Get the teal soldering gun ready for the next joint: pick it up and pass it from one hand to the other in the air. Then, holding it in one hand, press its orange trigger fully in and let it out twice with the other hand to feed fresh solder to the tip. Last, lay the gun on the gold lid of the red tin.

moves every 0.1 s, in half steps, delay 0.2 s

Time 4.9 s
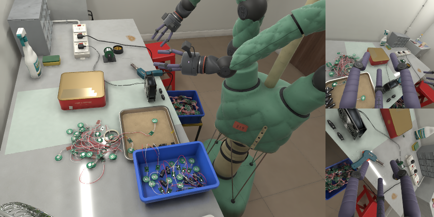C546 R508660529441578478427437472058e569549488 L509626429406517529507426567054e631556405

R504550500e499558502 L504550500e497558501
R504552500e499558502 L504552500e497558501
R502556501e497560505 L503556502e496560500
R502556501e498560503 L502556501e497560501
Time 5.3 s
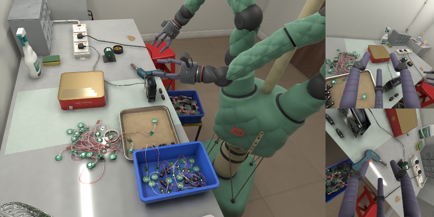C546 R508670529441578478428437472058e569559488 L509636429406517529507426567054e631566405

R502554501e499560502 L502552501e497560501
R503552499e499560502 L503552499e499558502
R503550499e499556502 L504550500e499556502
R502548501e498554503 L504550500e497554501
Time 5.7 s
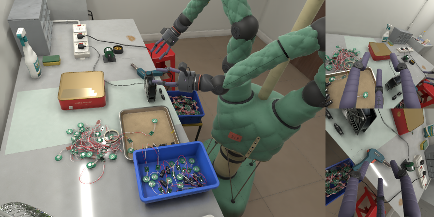C546 R508680529441578478428437472058e569569488 L509646429406517529507426567054e631576405

R502548501e498552503 L502546501e497552501
R503546502e498552503 L502546501e497552501
R504548500e499554502 L502546501e497552501
R503542502e501554498 L503542502e502552501
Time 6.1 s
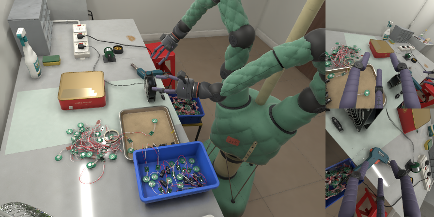C546 R508688529441578478428437472058e569578488 L509655429406517529507426567054e631584405

R503536499e502548497 L503536502e503546502
R502522501e502534497 L503522502e503534502
L503508499
hold
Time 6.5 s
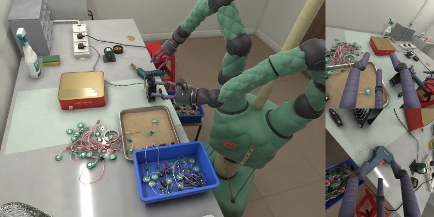C546 R508695529441578478428437472058e569585487 L509661429406517529507426567054e631592406

R502498501
hold
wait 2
R498508499
R495518497
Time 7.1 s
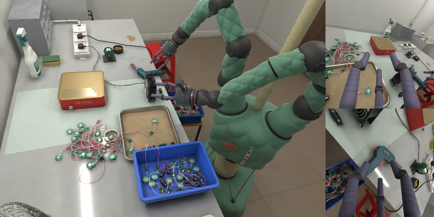C546 R508696529441578478428437472058e569586487 L509662429406517529507426567054e631593406

R490530494
R487534495
R485536494
R485536494
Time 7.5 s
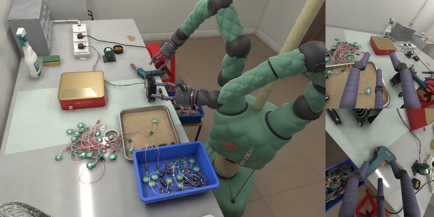C546 R507700529441578477427437472058e568588489 L509662429406517529507426567054e631593406

R487534495498500499500
R490528497497500501460
R494518499499500502460
R498510499500500500460
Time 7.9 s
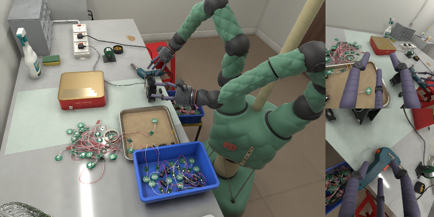C546 R504706527442578477427437472058e565591493 L509662429406517529507426567054e631593406

hold
R503498499500500500461
hold
hold
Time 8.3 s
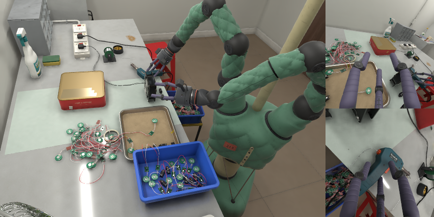C546 R503708527442578477427437472035e564592494 L509662429406517529507426567054e631593406

R502496501
hold
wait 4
R497480498500502500500 L500496504
R489460496497504501500 L496498507
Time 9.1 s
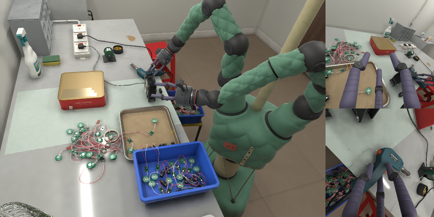C546 R503708527442578477427437472034e564592494 L509662429406517529507426567054e631593406

R467430490493506500500 L487498513502500501500
R446410482488510500500 L478498517504502500500
R420406474485514498500 L469498526
R401414467482518499500 L458500531504502500500
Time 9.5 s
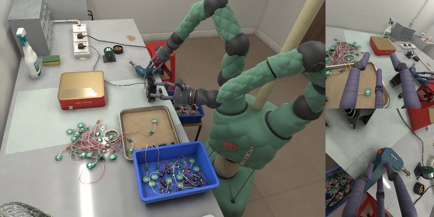C546 R498699526441577476426437477034e566588490 L507662430406517529507426567054e630594406

R390424463478520498500 L454500535504500500500
R385428460477520500500 L450500538507500500500
R387430452475522499500 L449498539
R390430442475522499500 L448500541507502500500
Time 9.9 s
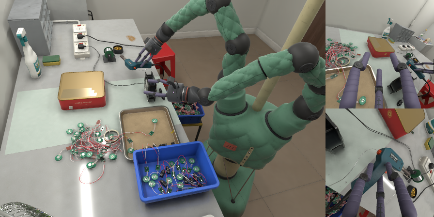C546 R480686519440576474423437493034e566585488 L499663436406516530507424564054e623597410

R398434425475524499500 L448500541
R407438414475524499500 L448500541507502500500
R420444399473526498500 L449500539
R434450389473526498500 L449502539507502500500
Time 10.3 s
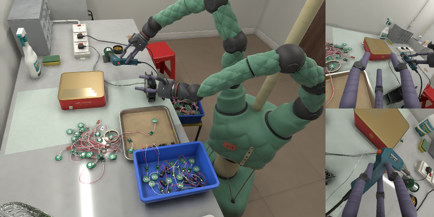C546 R462676507438573472422439512034e564584487 L489663443406516532508421561054e616602414

R447456378472526500500 L448500541
R455460371472524500500 L449500539506502501500
R464464369473524498500 L452500539506500501500
R468466374475522499500 L454500535507500500500
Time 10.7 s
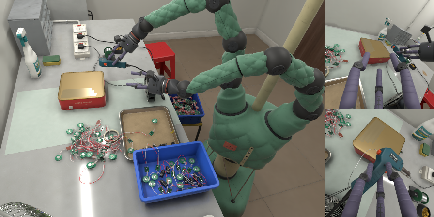C546 R451669487435570471424444533034e564582485 L479664449407515533508419558054e609608418

R476472400479518499500 L460500532
R483478427484512500500 L469498526
R493484461 L479496520502502501500
R499490483496504500500 L487498513
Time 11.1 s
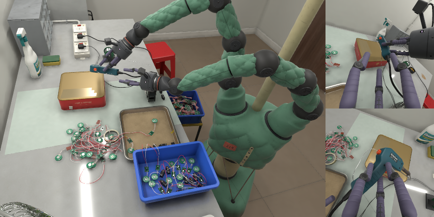C546 R446665469433567470428450548034e564582483 L471665455407514534508417556055e604613422

L494496506
hold
hold
hold
